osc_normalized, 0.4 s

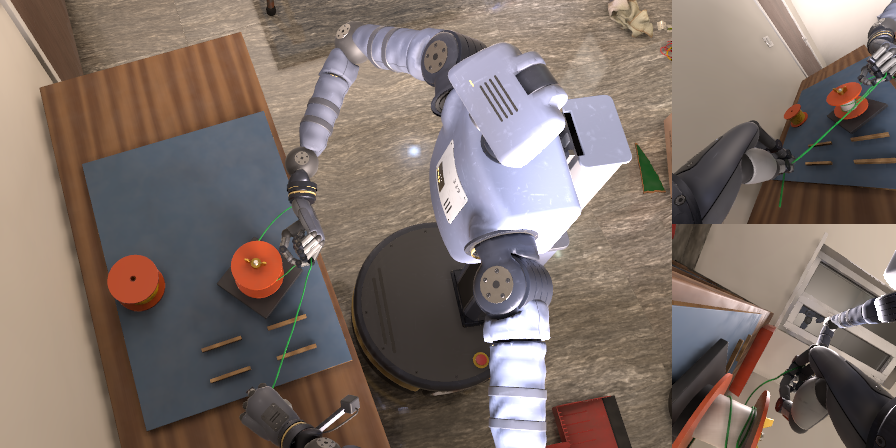R 440 30 923, 69 70 -18, -70 71 4, 0, tips 17 41 106, 20 50 108, 6 45 63, -10 43 56, -22 42 51. L 518 316 1008, 20 -24 -95, -61 73 -31, 0, tips 16 -44 125, 24 -51 126, 7 -48 126, -10 -43 56, -22 -42 51. Base. Camera 429 506 2355, -7 -36 -93, -99 15 1

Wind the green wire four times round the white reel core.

[0.000, 0.000, 0.000, 0.000, 0.000, 0.000, 0.99, 0.000, 0.000, 0.000, 0.000, 0.000, 0.000, 0.000, 0.000, 0.000, 0.000, 0.000, 0.000, 0.000, 0.000, 0.000, 0.011, 0.025, 0.005, 0.000, 0.000, 0.000, 1.00, 0.000, 0.000, 0.000, 0.000, 0.000, 0.000, 0.000, 0.000, 0.000, 0.000, 0.000, 0.000, 0.000, 0.000, 0.000, 0.000, 0.000, 0.000]
